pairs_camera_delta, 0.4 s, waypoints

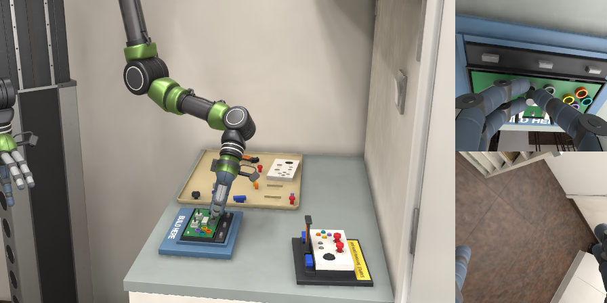R -493 95 1372, 36 92 -16, 52 -34 -78, 126, tips 0 -75 146, 12 74 147, -12 74 147. L -29 154 1530, -24 94 25, -8 24 -97, 3, tips 0 10 146, 12 -10 146, -12 -10 147. Base. Camera 1534, 0 -95 -32

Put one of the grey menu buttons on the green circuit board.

R: position x=+1 y=+0 z=+0 index index_x=+0 index_y=+0 index_z=+0 middle middle_x=+0 middle_y=+0 middle_z=+0 | L: position x=+1 y=+5 z=+2 rotation rx=+0.1 ry=-0.3 rz=-0.3 grip=-3 thumb thumb_x=+0 thumb_y=-3 thumb_z=-1 index index_x=+0 index_y=+0 index_z=+0 middle middle_x=+0 middle_y=+8 middle_z=-3 | base forward=+0 left=+0 turn_left=+0.0
